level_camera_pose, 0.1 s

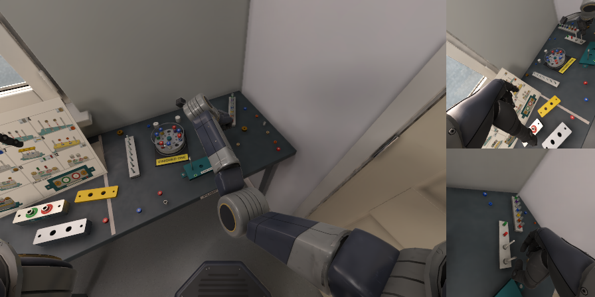R -21 555 518, 0 100 0, 54 0 84, 9, tips 17 29 106, 18 62 107, 6 44 74, -10 40 65, -21 39 59. L -467 324 209, 0 100 0, 0 0 -100, 72, tips 15 12 123, 15 -106 124, 6 -44 75, -10 -40 66, -21 -39 60. Base. Head 0 52. Camera 635, 0 79 61, 100 0 0
R495639380500600500554500584009t500500500i500500500m500500500r500500500l500500500 L383581302500600500500500400072t500500500i500500500m500500500r500500500l500500500 B500500500 E500500

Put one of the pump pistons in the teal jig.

R495639380500600500554500584008t500501500i499501500m501500500r500500501l500500501 L383581302500600500500500400071m500501500
